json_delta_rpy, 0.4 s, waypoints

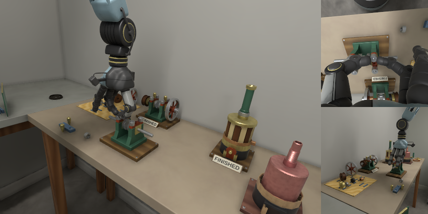R 562 -108 977, 0 0 -100, 32 95 0, 12, tips 0 -20 158, 30 105 172, 0 15 161, -30 105 171. Base. Camera 68 -464 1253, 87 35 -36, 40 -91 9

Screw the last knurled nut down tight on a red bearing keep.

{"arm": {"position": {"x": 1.8, "y": -1.8, "z": -0.1}, "rotation": {"roll": 0.1, "pitch": 0.0, "yaw": -49.1}, "grip": 0.00, "thumb": {"thumb_x": 0.0, "thumb_y": 4.8, "thumb_z": -2.1}, "index": {"index_x": 0.0, "index_y": -10.1, "index_z": 4.9}, "middle": {"middle_x": 0.0, "middle_y": -9.0, "middle_z": -5.0}, "ring": {"ring_x": 0.0, "ring_y": -7.1, "ring_z": 4.0}}, "base": {"forward": 0.3, "left": 0.0, "turn_left": 0.1}}
